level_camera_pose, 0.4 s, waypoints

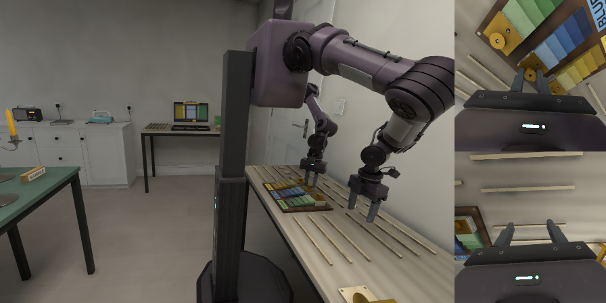R 478 384 623, 0 100 0, 21 0 -98, 69. L 418 415 907, 0 100 0, -80 0 60, 25. Base. Camera 478, 1 28 96, 100 -4 0
R620596406500600500521500402069 L605604477500600500420500560025 B500500500

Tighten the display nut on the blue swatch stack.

L605604477500600500503500600013
